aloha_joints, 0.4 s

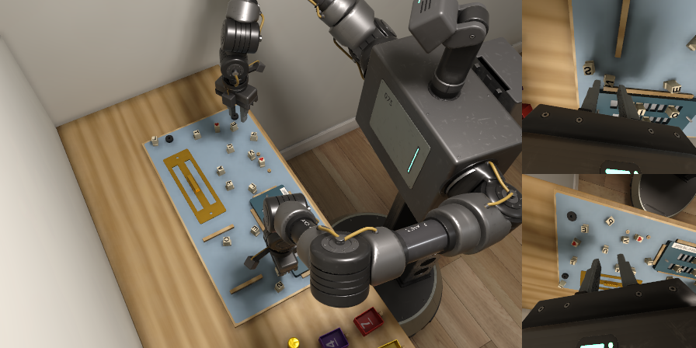R joints -45 138 38 129 -56 14 131, 422 -329 992, 0 0 -100, -58 81 0, 31. L joints 107 9 -125 111 -54 6 10, 458 98 882, -1 -1 -100, 3 -100 1, 31. Torso joints 716. Base. Camera 655 539 2061, -18 -51 -84, -94 34 -1
[1.876, 0.159, -2.176, 1.938, -0.947, 0.100, 0.174, 0.28, -0.787, 2.412, 0.663, 2.245, -0.979, 0.244, 2.280, 0.28, 0.716, 0.000, 0.000, 0.000]

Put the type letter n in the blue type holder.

[1.877, 0.148, -2.198, 1.934, -0.924, 0.097, 0.180, 0.28, -0.789, 2.413, 0.663, 2.244, -0.978, 0.243, 2.280, 0.28, 0.717, 0.000, 0.000, -0.001]
